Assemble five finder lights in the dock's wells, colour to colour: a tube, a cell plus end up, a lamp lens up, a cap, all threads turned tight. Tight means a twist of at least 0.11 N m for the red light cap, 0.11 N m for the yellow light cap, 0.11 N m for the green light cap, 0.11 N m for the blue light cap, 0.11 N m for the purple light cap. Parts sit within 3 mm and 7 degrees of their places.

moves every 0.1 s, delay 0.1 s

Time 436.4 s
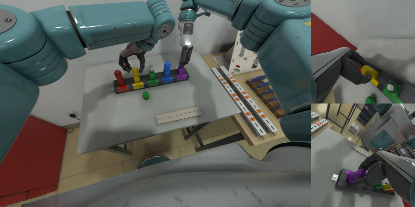C560 R534576355500600500488500401021t514526624i524562625m506562625e570527322 L480578342500600500598500480034t515477624i523429625m506427625e448524293

R500507500 L500501500500501500500t500496500i500505500m500506500
R500506500 L500500500500502500500t500496500i500505500m500506500
R500504500 L500500500t500496500i500501500m500505500
Lt500501500m500506500
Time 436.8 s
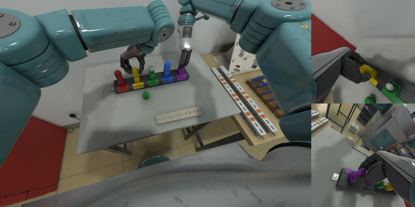C560 R534578355500600500488500401021t514526624i523562625m506562625e570528322 L480578342500600500598500479025t515474625i524433626m506434626e447524293

L500500501500501500500t501492498i500505499m500504498
R501503500500504499500 L500500500500503500500t501483495i499509497m500507496e498495500
R500503500500523499500e518500498 L500500500500511500500t501485496i499507498m500504497
R500503501500543500500 L500500500500521500500t501484496i499507498m500506498
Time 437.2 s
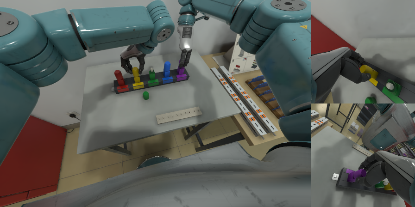C560 R534578355501600500475500403021t514526625i524562625m505562624e573528322 L480578342500600500596500472022t516472624i524435625m507435625e446522293

R501501501500554501500e553500487 L500500500500537500500t501484495
R500501500500557501500 L500500500499550500500i499508498
R500501500500558500500 L500500500499557500500t501483495m499508497e447501491
R500501500500558500500 L500500500500558500500t501482494i498510497m499509496
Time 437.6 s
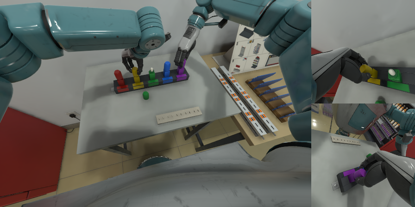C560 R534578356500600500419501441021t514526625i524562625m505562624e595527315 L480578342500600499567500426022t516471624i524434625m507435625e429520291

R500501500500557501500e546493472 L499500500500558500500t501480494i498511497m499510496
R500501501500556502500 L499500500499557500500t501478493i498512497m500511496
R501501500500551501500e527484477 L500500500499551500500e464505484
R501501500500545501500 L500500500500545499500i498512496m500510496
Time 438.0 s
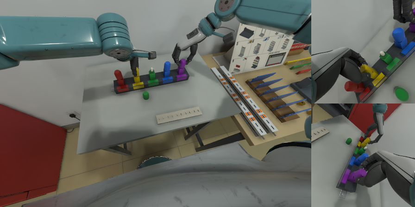C560 R534578356500600500402500517021t514526625i524562625m505562624e611523304 L480578342499600499491499400021t516471624i524434625m506435625e411522285

R501501500500541501500t504525492m500486494 L500500500500542499500
R500502500500540501500 L499500500499541500500
R500502499500539500500 L499500501499540500500
R500501499500540500500 L499500501500541500500
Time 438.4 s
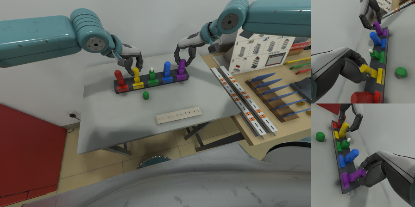C560 R534579356500600500428500569021t515526624i524563625m506562625e613519302 L480579342499600499436499423021t516471624i524435625m506435625e405527282

R500501500500542501500 L500500501500543500500
R500501501500544501500 L500500500500545500500
R501501500500548500500 L500501500500549501500
R500501500500553499500 L500501500500554501500
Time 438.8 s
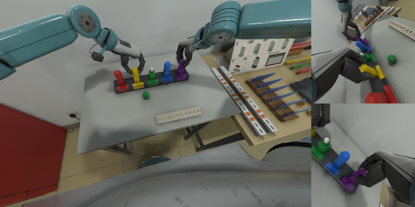C560 R534579356499600500480499598021t515526624i524563625m506562625e606517307 L480579342499600500403499475021t516471624i524435625m506435625e412534286

R500501500500551499500e458492524 L501500500500552500500
R500501500500544500500 L501500501500546499500
R501501499500540500500 L500501500500541500500e559488513
R501501499500544499500 L500500500501528501500
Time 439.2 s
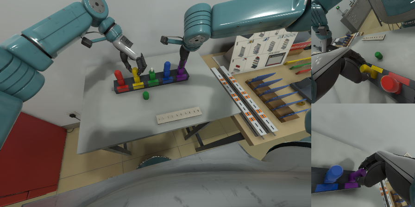C560 R535579356499600501546499589021t515526624i524563625m506562625e591515315 L480579342501600500410501544021t515471624i524435625m506435625e435534293

R500501499499551499500e455495514 L500499501501513501500
R499501499499556499500e450487510
R500500499499556499500e454487506
R500500499500541499500e467492503
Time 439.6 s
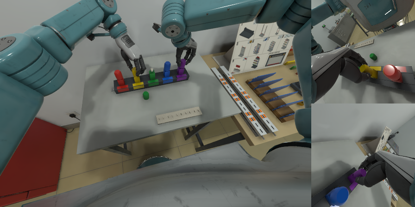C560 R535579356500600501594500535021t515526624i524563625m506562625e573511319 L480578342500600500420500560021t515471624i524435625m506435625e441532294

R499500499500519499500
hold
hold
R500500500500500500500t502524493
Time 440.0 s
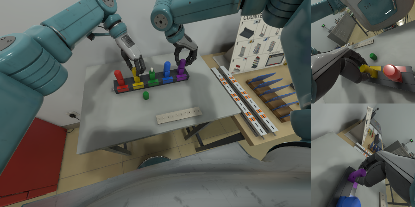C560 R535578355501600500600499509021t515526624i524563625m506562625e569510319 L480578342500600500420499559021t515471624i524435625m506435625e441532294

Rt501516496i499494498m500491496 Lt500486496i499508498m500507498
R500500500500499500500t500504499i500499499m500498499 Lt500497499i500502499m500502499
R500500500500498500500t500499500i500501500m500501500 Lt500501500i500499500m500499500
Rt500499500i500501500m500501500 Lt500501500i500498500m500499500
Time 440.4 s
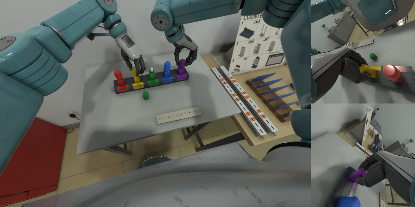C560 R535578355501600500599499510024t515525625i524564625m506563625e569510319 L480578342500600500420499559024t515473624i524434625m506434625e441532294

R499500500500499500500t500498500i500502500m500502500 Lt500501500i500498500m500498500
R499501500500496500500t500498500i500502500m500502500 Lt500502500i500498500m500497500
R499501500500488500500t500496500i500505500m500507500 Lt500504500i500497500m500496500
R500500500500470500500t500498500i500505500e517491495 L500500500500499500500t500503500
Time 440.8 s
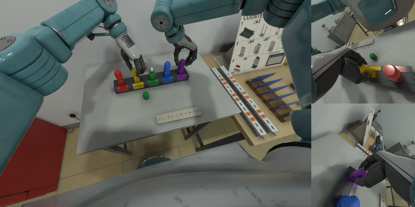C560 R535579355501600500598499518030t515522625i524567625m506567625e570510319 L480578342500600500420499559029t515475624i524431625m506431625e441532293

R500500500500453500500 L500500500500498500500
R500500499500446500500t500501500e538489488
R500500499500445500500 L500500500500498500500
R500500500500445500500 L499500500500496500500
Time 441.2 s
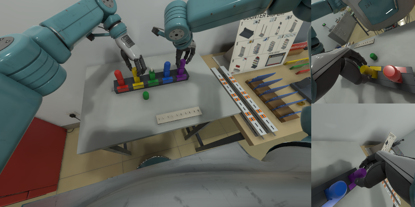C560 R534579356501600501562499579034t515522625i524571625m506571625e584506315 L480578342500600500418499557033t515477624i524429625m506429625e439532293

R500500500499446501500e549505480 L499500500500490501500
R501500499499451501500 L500501500500475501500e459502493
R501500499500456500500 L500500500501462500500
R500500500500458500500e534518482 L499499499501455499500
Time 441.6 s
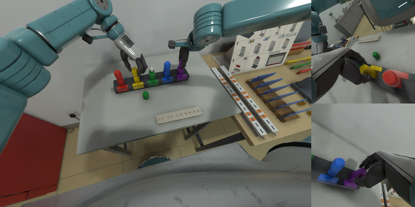C560 R534578355500600501486499599034t515522625i524571625m506571625e603509307 L480578342498600501402498520033t515477624i524429625m506429625e424533291

R500500500500456500500 L500500499500451499500
R502501501499455500500 L501500500500450499500e461482481
R501500501500458500500 L500500499500454498500
R500499501500461501500 L500499499500458498500e483470488
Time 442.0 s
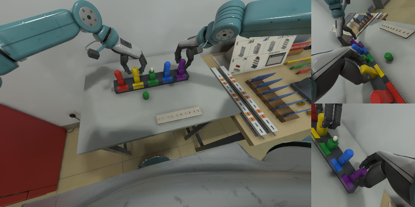C560 R535579355500600500437500578034t515522625i524571625m506571625e612515301 L480579342498600500408498461033t515477624i524429625m506429625e408527284

R500501501500463500500 L500500500500459499500
R501500502500463500500 L501500500500460500500e501474496
R501500500500462500500 L501500499500460499500e504494501
R499499499500460501500 L501500500500457499500e506515506
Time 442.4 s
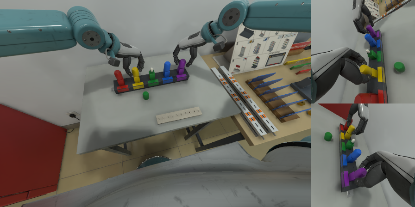C560 R535579356500600500404500528034t515522625i524571625m506571625e611519303 L480579341499600499451499413033t515477624i524429625m506429625e407518282

R499501500500454500500 L500500501500450500500e515520512
R499500501500448500500 L500499502501443500500
R500500500500444501500 L501499501501439500500
R499500500500443501500 L501499501501438500500e550497518
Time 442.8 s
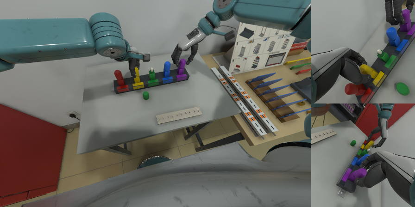C560 R535579356500600499406499465034t515522625i524571625m506571625e599525312 L480579342500600499519499402033t515477624i524429625m506429625e417523288

R499500501500444500500 L500500500500438500500e556496516
R499500501501444499500 L500500500500439500500
R500500500501444499500 L500500500500439501500
R500500500500449499500e450498510 L500500499499445501500e551510505
